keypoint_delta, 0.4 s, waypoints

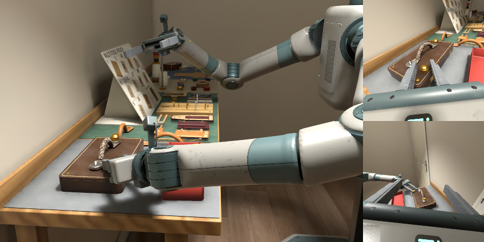R -122 115 1198, -35 7 -93, -90 26 36, 128. L -157 345 794, -52 31 80, 84 0 55, 40. Base. Camera 398, 0 29 96, 100 0 0

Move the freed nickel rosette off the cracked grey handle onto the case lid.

R500500500500500500500500500 L512478481 B500500500
